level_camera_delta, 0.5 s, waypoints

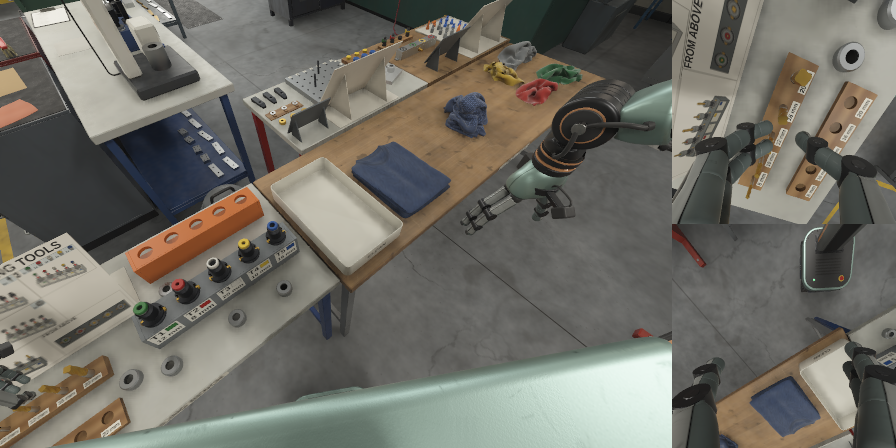R 336 453 327, 0 100 0, -99 0 -16, 126, tips 0 -75 146, 12 74 147, -12 74 147. L -707 734 55, 0 100 0, 86 0 -50, 24, tips 0 21 145, 12 -20 147, -12 -20 147. Base. Camera 875, 0 82 57, 100 0 0

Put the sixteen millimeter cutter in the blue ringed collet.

R500500500500500500500i500500500m500500500 L500562499500499500501t500500500i500500500m500500500 B500500500
